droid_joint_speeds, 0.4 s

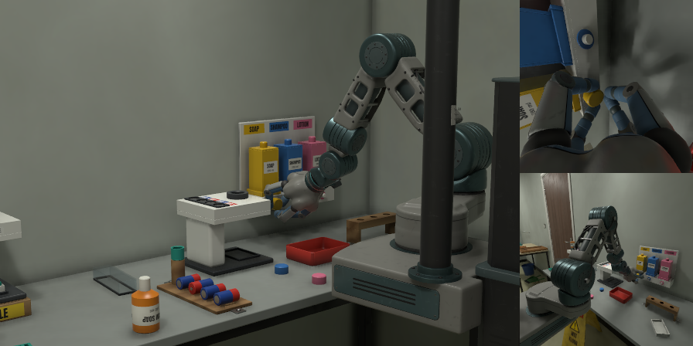R joints 75 -80 35 124 10 -32 -124, 630 -159 89, 81 -6 -58, -35 74 -58, 18, tips 0 -30 155, 9 0 157, 0 7 156, -29 0 155. Torso joints 566. Base. Camera -803 1274 528, 72 -68 -16, -69 -72 -1

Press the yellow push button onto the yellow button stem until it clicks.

[0.04, -0.08, -0.07, 0.15, 0.05, -0.08, 0.06, 1.00, 0.000, -0.070, 0.041, 0.100, 0.000, 0.109, 0.000, 0.096, 0.107, -0.104, 0.000, 0.080, 0.000, 0.002, 0.000, 0.002]
